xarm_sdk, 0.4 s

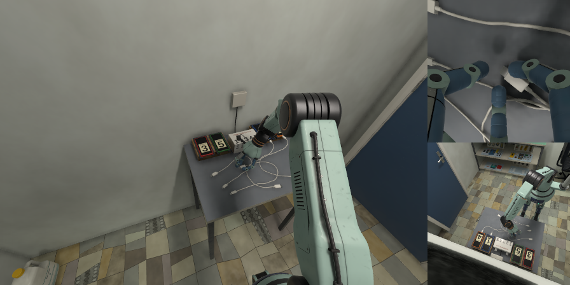R 509 -120 28, -1 44 -90, 2 -90 -44, 25, tips 0 -21 147, 18 11 147, -18 11 147. Base. Camera 50 184 713, 68 -23 -70, -32 -95 0
arm.set_servo_cartesian([509.1, -119.8, 27.8, -154.1, 0.2, 1.2])
arm.set_gripper_position(153)
arm.move_thumb(0.0, -20.8, 146.8)
arm.move_index(17.8, 10.5, 146.6)
arm.move_middle(-17.9, 10.6, 146.6)
base.move(0.0, 0.0, 0.0)

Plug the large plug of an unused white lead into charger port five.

arm.set_servo_cartesian([509.6, -120.5, 20.6, -154.0, 0.2, 1.2])
arm.move_thumb(0.0, -21.1, 147.0)
arm.move_index(18.1, 10.6, 146.8)
arm.move_middle(-18.3, 10.0, 146.6)
